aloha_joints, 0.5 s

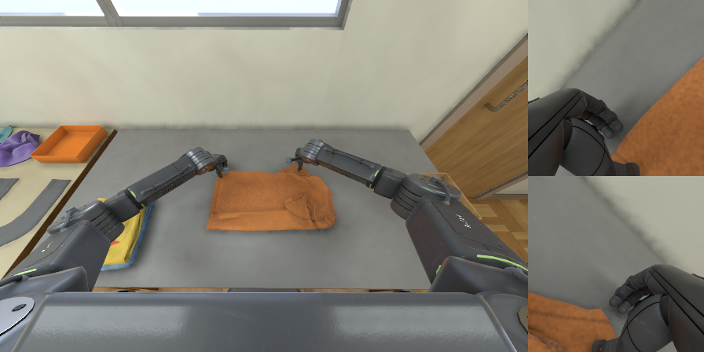R joints 58 32 -80 77 33 -54 60, 617 -151 804, -1 0 -100, 100 0 -1, 39, tips 13 13 105, 18 65 105, 3 65 105, -11 66 102, -23 68 92. L joints 43 38 -62 89 31 -55 43, 578 176 804, -1 0 -100, -99 15 1, 37, tips 13 -14 104, 18 -64 105, 3 -64 105, -11 -65 102, -23 -66 92. Torso joints 745. Base. Head 0 54. Camera 127 0 1405, 58 0 -82, 0 -100 0
[0.746, 0.672, -1.076, 1.549, 0.535, -0.967, 0.750, 0.46, 0.013, -0.014, 0.104, 0.018, -0.064, 0.105, 0.003, -0.064, 0.105, -0.011, -0.065, 0.102, -0.023, -0.066, 0.092, 1.005, 0.554, -1.395, 1.348, 0.575, -0.945, 1.043, 0.49, 0.013, 0.013, 0.105, 0.018, 0.065, 0.105, 0.003, 0.065, 0.105, -0.011, 0.066, 0.102, -0.023, 0.068, 0.092, 0.745, 0.000, 0.000, 0.000, 0.001, 0.951]

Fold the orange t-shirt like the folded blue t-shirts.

[0.730, 0.654, -1.081, 1.509, 0.517, -0.933, 0.748, 0.39, 0.013, -0.018, 0.104, 0.018, -0.062, 0.105, 0.003, -0.063, 0.105, -0.011, -0.061, 0.102, -0.023, -0.062, 0.092, 0.983, 0.538, -1.397, 1.307, 0.559, -0.911, 1.042, 0.41, 0.013, 0.017, 0.105, 0.018, 0.063, 0.105, 0.003, 0.063, 0.105, -0.011, 0.062, 0.102, -0.023, 0.063, 0.092, 0.745, 0.000, 0.000, 0.000, 0.001, 0.951]
